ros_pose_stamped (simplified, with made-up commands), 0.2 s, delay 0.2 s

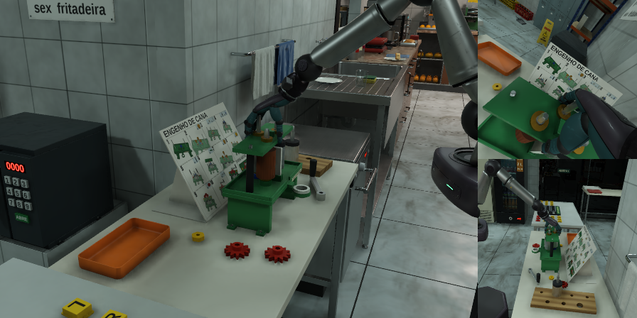R 595 -191 984, 2 10 -100, 94 -34 -2, 84, tips 15 0 125, 20 99 126, 3 100 126, -13 99 122, -28 98 106. Base. Camera 591 1088 1380, 6 -94 -34, -100 -7 1
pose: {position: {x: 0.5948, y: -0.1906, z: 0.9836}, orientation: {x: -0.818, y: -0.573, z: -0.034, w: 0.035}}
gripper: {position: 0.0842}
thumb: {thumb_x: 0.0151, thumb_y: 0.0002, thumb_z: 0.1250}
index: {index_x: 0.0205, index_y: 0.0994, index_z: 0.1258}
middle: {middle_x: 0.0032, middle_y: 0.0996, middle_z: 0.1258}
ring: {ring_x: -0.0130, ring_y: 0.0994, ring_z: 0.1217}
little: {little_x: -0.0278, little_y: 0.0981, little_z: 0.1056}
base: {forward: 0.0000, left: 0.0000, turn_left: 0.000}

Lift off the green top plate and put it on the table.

pose: {position: {x: 0.5951, y: -0.1914, z: 0.9933}, orientation: {x: -0.818, y: -0.573, z: -0.035, w: 0.035}}
gripper: {position: 0.0698}
thumb: {thumb_x: 0.0181, thumb_y: 0.0468, thumb_z: 0.1183}
index: {index_x: 0.0199, index_y: 0.0744, index_z: 0.1279}
middle: {middle_x: 0.0037, middle_y: 0.0899, middle_z: 0.1260}
ring: {ring_x: -0.0126, ring_y: 0.0916, ring_z: 0.1227}
little: {little_x: -0.0278, little_y: 0.0992, little_z: 0.1055}
